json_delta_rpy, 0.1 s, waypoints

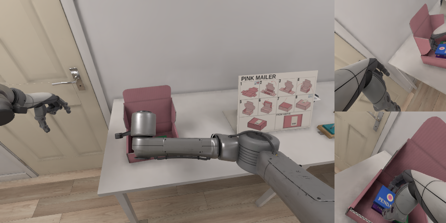R 560 180 78, 0 -1 -100, 95 32 -1, 50, tips 13 16 134, 25 82 135, 7 83 135, -11 82 132. L 504 482 216, 3 0 -100, -99 14 -3, 58, tips 10 0 134, 16 -102 135, 7 -47 80, -11 -44 71. Base. Camera 138 15 644, 73 10 -67, 13 -99 0

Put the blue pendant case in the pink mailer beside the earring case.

{"right": {"position": {"x": 6.2, "y": 1.8, "z": -39.6}, "rotation": {"roll": 0.9, "pitch": -0.2, "yaw": -0.8}, "grip": 0.35, "thumb": {"thumb_x": -6.0, "thumb_y": 14.1, "thumb_z": -2.0}, "index": {"index_x": -0.4, "index_y": -7.5, "index_z": -1.0}, "middle": {"middle_x": -0.3, "middle_y": -2.9, "middle_z": -0.3}, "ring": {"ring_x": 0.2, "ring_y": -2.1, "ring_z": -0.7}}, "left": {"position": {"x": -0.2, "y": 0.3, "z": -0.2}, "thumb": {"thumb_x": -0.1, "thumb_y": 0.7, "thumb_z": -0.2}, "index": {"index_x": 0.1, "index_y": 0.0, "index_z": 0.0}, "middle": {"middle_x": 0.0, "middle_y": -0.1, "middle_z": -1.4}, "ring": {"ring_x": 0.0, "ring_y": 0.0, "ring_z": -0.8}}, "base": {"forward": 0.0, "left": -0.4, "turn_left": 0.0}}
